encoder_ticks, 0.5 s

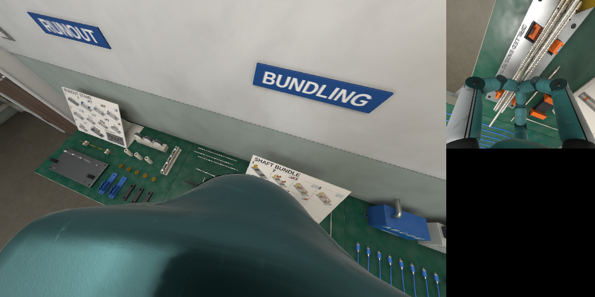R joints 85 7 91 -40 -102 -87, 37 -330 854, 0 0 -100, 100 -9 0, 2, tips 0 -13 137, 6 3 137, -7 4 136. Torso joints 787. Base. Camera 92 18 1664, 46 13 -88, 27 -96 0
3018,2123,3079,1589,889,1059,2,0,-13,137,6,3,137,-7,4,136,787,0,0,2048

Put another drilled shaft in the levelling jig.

3018,2121,3058,1591,907,1073,0,0,-5,131,-5,-3,128,3,-2,129,787,0,0,2048
